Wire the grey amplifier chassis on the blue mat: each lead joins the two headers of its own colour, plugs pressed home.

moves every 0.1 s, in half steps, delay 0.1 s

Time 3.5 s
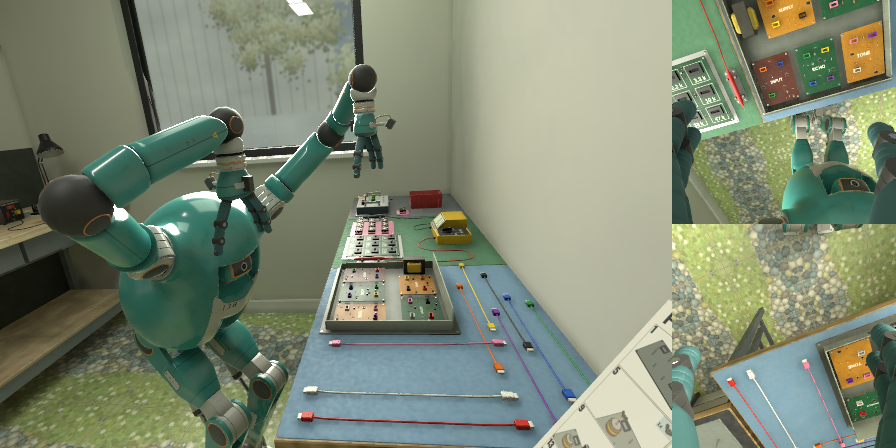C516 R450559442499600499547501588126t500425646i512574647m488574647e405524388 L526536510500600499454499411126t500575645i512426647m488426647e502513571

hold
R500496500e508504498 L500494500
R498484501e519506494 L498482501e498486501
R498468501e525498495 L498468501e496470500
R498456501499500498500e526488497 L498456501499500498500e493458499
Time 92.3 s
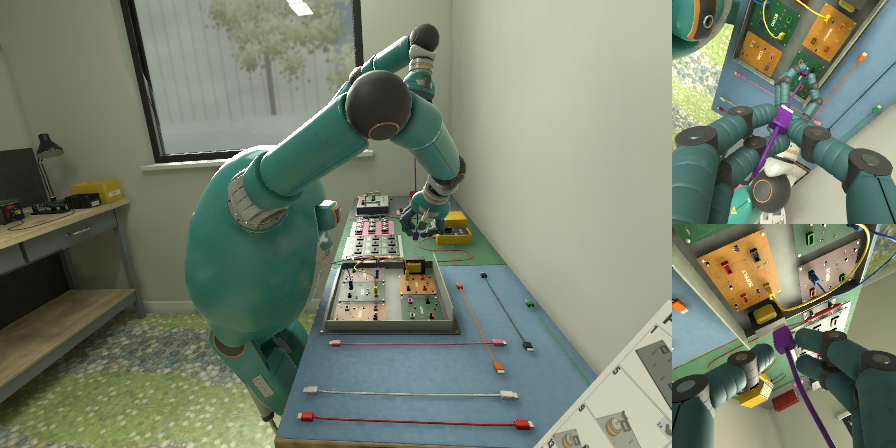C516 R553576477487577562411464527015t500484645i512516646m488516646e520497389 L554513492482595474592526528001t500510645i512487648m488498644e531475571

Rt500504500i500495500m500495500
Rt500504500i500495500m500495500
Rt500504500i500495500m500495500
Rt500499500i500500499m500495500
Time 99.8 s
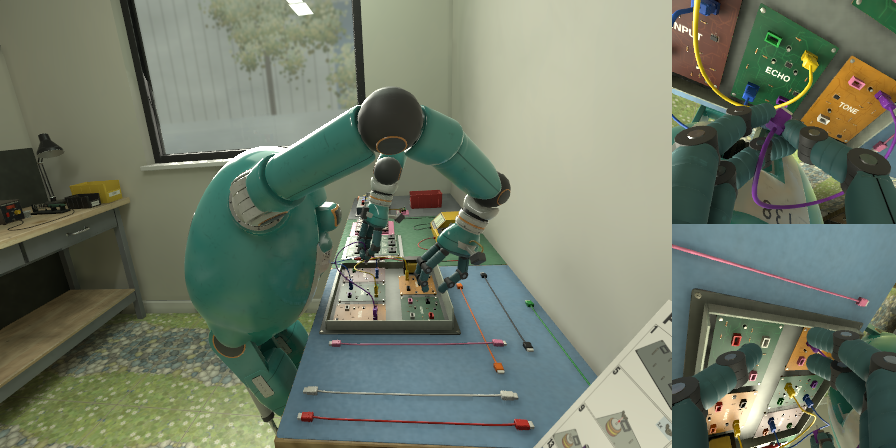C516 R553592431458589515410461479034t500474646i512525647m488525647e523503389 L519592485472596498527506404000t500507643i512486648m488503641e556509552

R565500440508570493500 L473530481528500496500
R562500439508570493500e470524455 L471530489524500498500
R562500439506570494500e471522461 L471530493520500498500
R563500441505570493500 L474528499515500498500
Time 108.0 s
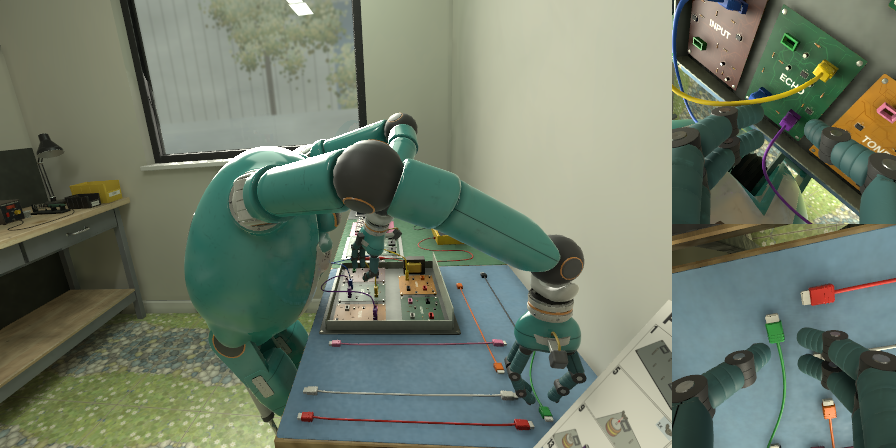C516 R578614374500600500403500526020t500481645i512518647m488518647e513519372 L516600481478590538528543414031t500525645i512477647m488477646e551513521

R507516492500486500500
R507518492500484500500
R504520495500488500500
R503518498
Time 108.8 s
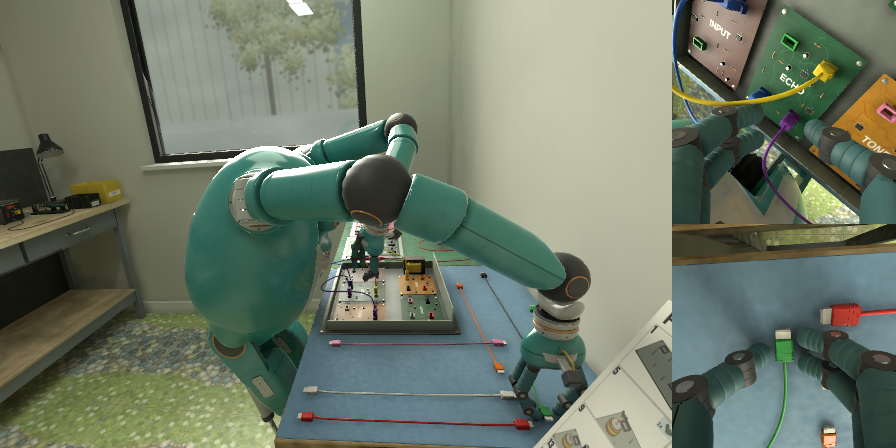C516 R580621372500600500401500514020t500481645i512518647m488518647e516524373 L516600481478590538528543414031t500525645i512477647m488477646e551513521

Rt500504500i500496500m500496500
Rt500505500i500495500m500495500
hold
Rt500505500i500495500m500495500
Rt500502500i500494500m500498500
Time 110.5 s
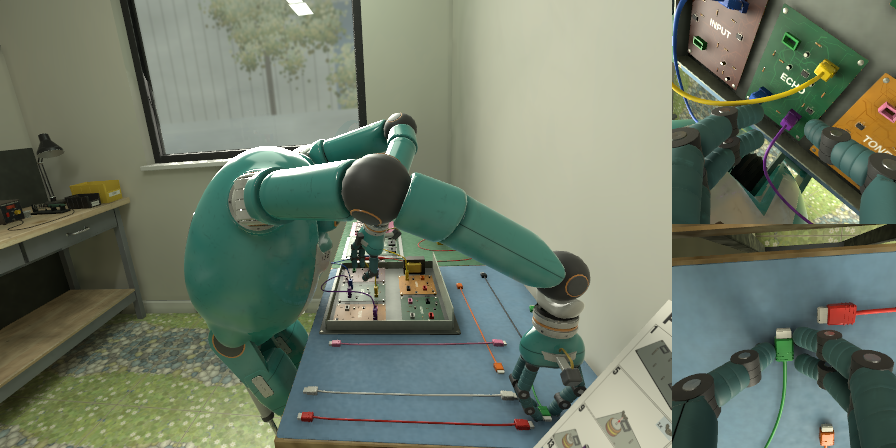C516 R579620372499600500401499514013t500485646i512515649m488516647e516524373 L516600481478590538528543414031t500525645i512477647m488477646e551513521

Ri500490498
hold
Rt500505498i500492497m500496499
Rt500510496i500488495m500492497
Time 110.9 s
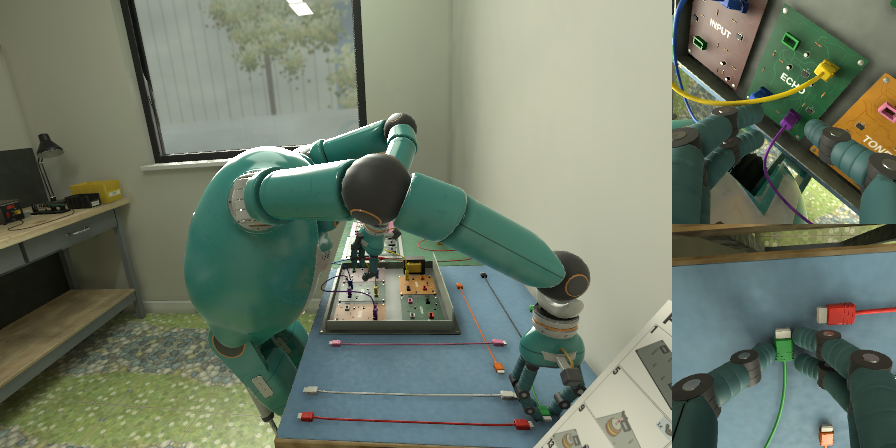C516 R579620372499600500401499514013t500485646i512515649m488516647e516524373 L516600481478590538529543414031t500525645i512477647m488477646e551513521

Rt500513495i500486494m500490496
hold
hold
hold
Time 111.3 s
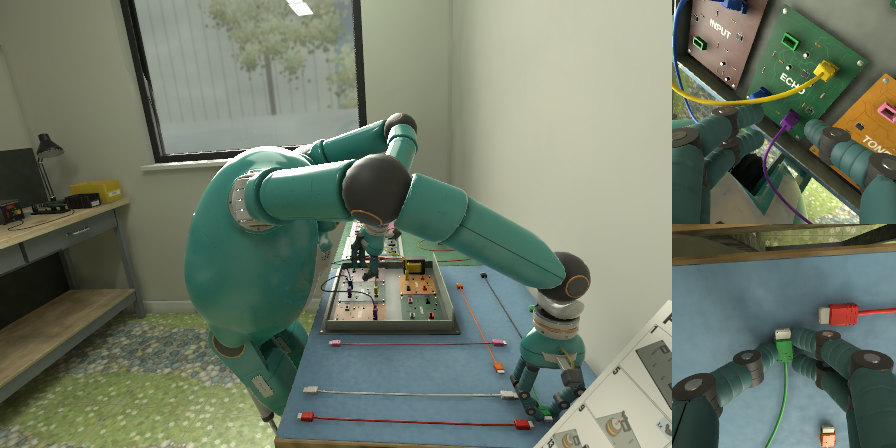C516 R580620372499600500401499514009t500487645i512513647m488513646e516524373 L516600481478590538529543414031t500525645i512477647m488477646e551513521

hold
R503496501 L510494501t500506500i500494500m500494500
R505486504501502497500 L521486504500498500500
R508464518503506498500 L526480506498490501500i500495500
R512446537509510500500 L525480507497482502500
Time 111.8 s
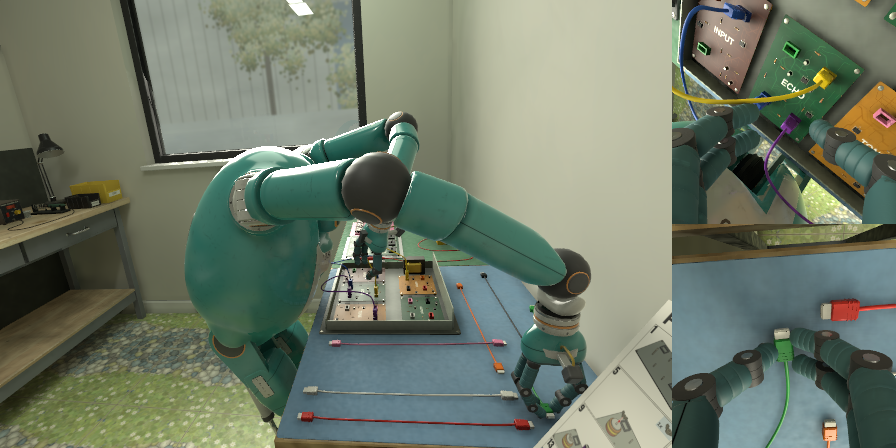C516 R581618373500600500401500515009t500487645i512512647m488513646e516523373 L519598481477590537530543415040t500529645i512472647m488472646e552512522

R521430562515518498500 L523482508496476500500
R529418583520524495500 L523482508494474501500
R533406599524530493500e501458513 L525482507494470501500
R535400607524532493500e501454518 L526482509494466501500
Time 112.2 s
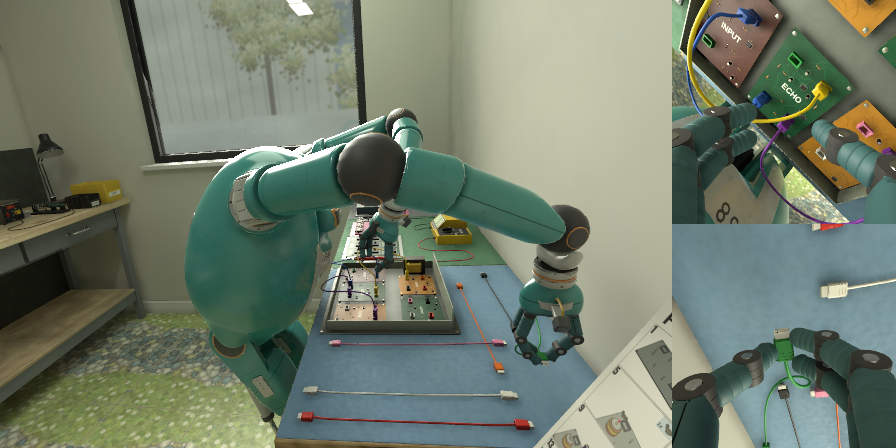C516 R586602388504599512405500530009t500487645i512512647m488513646e515517374 L524594483470591529545540420042t500530645i512471647m488471646e554510531

R537398610523532492500e501456518 L526482509493462499500
R535398611524532489500e499460519 L526482509493460499500
R535398611523532487500e497458520 L526482509492460498500e497490531
R534400609523534487500e503458526 L524484509492460498500
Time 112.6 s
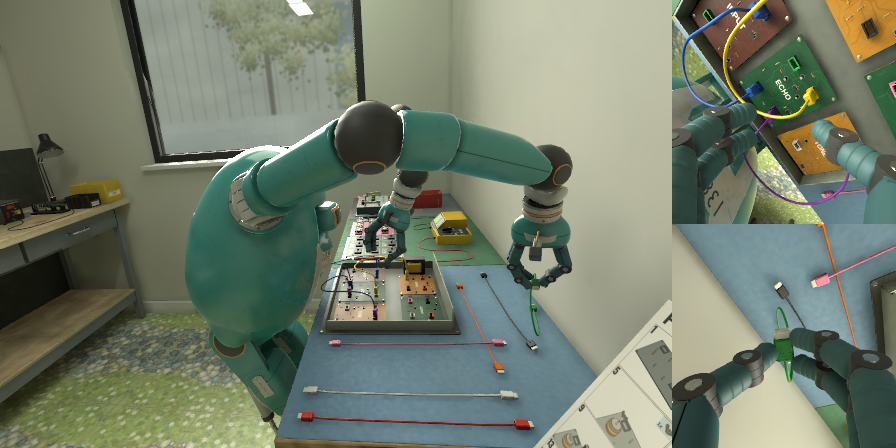C516 R595579413517595527415501553009t500487645i512512647m488513646e515507378 L530589484464592514566536434042t500530645i512471647m488471646e555507543

R533404608522534485500e503456530 L522484510490460499500
R536396608521532484500 L523478508491458496500
R528400599517528486500 L523482508493458495500
R520400583514522488500 L523484508493460495500
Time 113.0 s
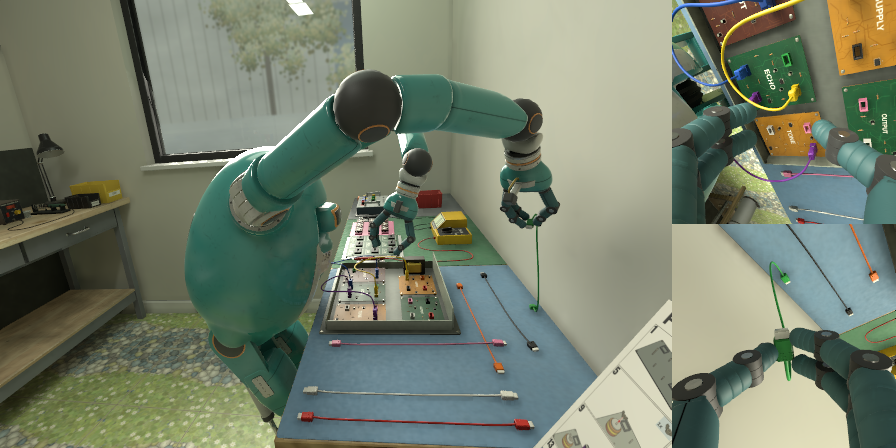C516 R603557437535587534430500572009t500487645i512512647m488513646e515497385 L535585485465593496585530456042t500530645i512471647m488471646e554504555

R502400561507512492500 L523484508493460495500
R486400540502502496500i500489496 L523482508493460495500
R467398523499492503500 L525482507493460495500
R452398513495484507500 L525482507494462494500
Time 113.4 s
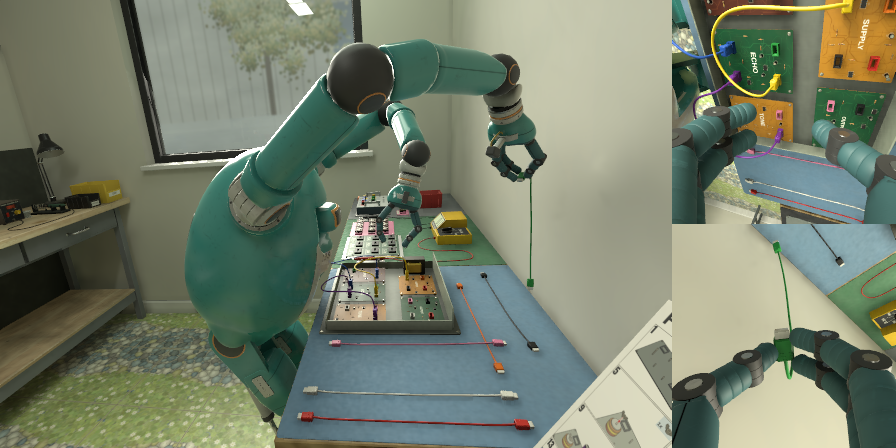C516 R603535449542584535435500576009t500487645i512512647m488513646e514488391 L540582487472594481595525482042t500530645i512471647m488471646e551500566

R442404512492480509500e479464519 L523482508496464493500
R433414515490476510500 L523482508497468495500
R421428519485472511500 L523482508497472495500
R415442521484470512500 L523484508497474495500
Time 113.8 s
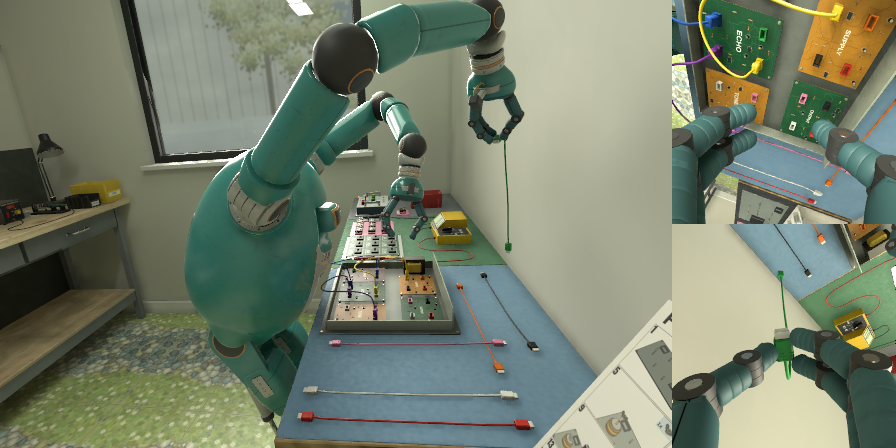C516 R589514452530588535424500565009t500487645i512512647m488513646e509480395 L546577488482594471598521507042t500530645i512471647m488471646e546495573

R412452523482466513500e494488510 L522484506498480497500
R412462523481466511500e504498507 L524482505498488497500
R415472521483468510500e500494509 L524484505
R422482521483470510500 L519488505
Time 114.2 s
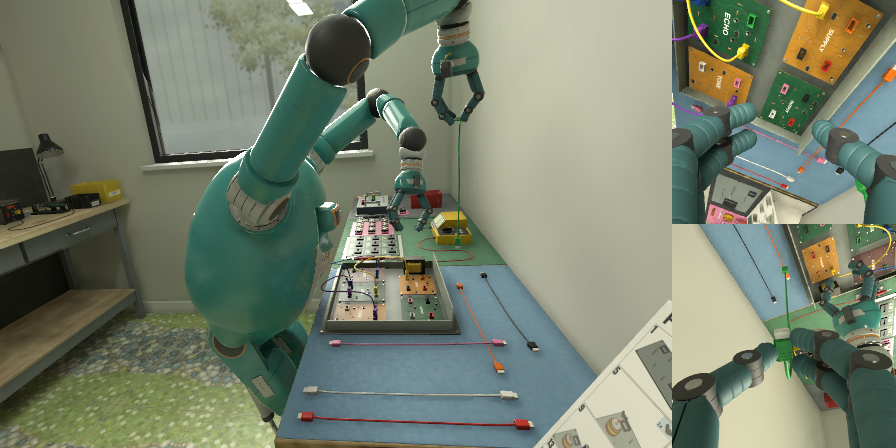C516 R569504457515595528410501544009t500487645i512512647m488513646e507477397 L551574490488594468596518519042t500530645i512471647m488471646e543492576

R431486521483472507500 L511492503
R440492520487476505500
R452498516489482504500 L500500500
R461500513490484503500
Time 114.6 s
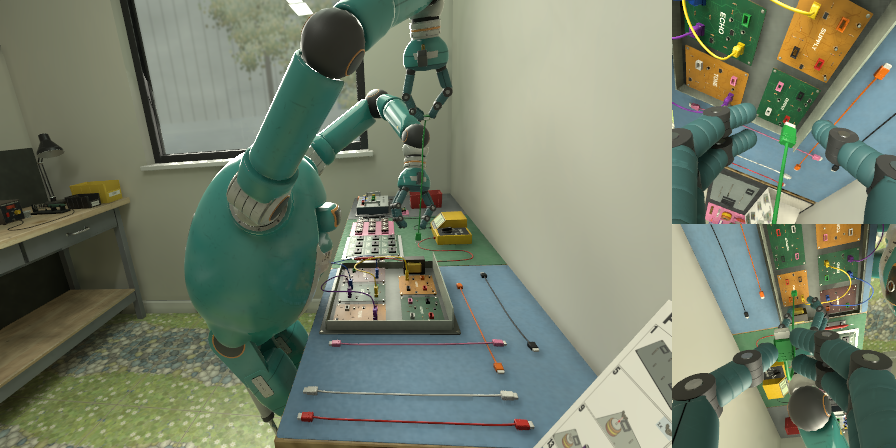C516 R555502462506598520404500526009t500487645i512512647m488513646e505474399 L553572490489594468596518519042t500530645i512471647m488471646e543493577

R469500511492488502500
R477500508494492501500
R485502506497494502500
R492500502498496501500
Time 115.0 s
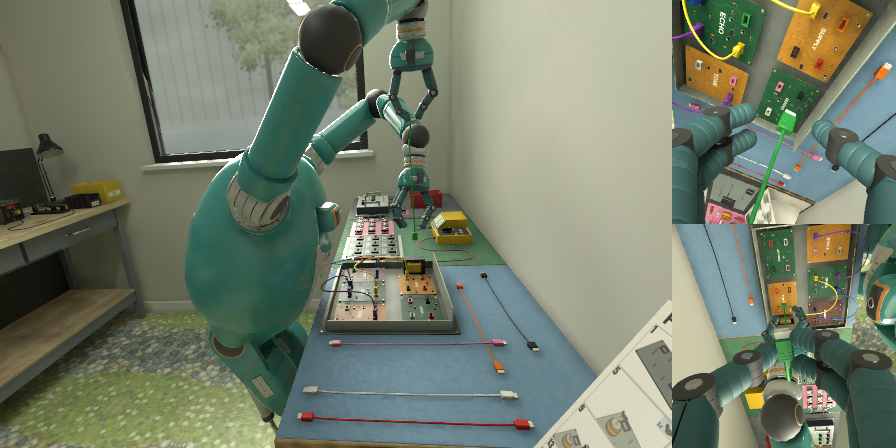C516 R548502464503599514402500518009t500487645i512513647m488513646e504473401 L553572490489594468596518519042t500530645i512471647m488471646e543493577

R498500501
hold
hold
R500500500
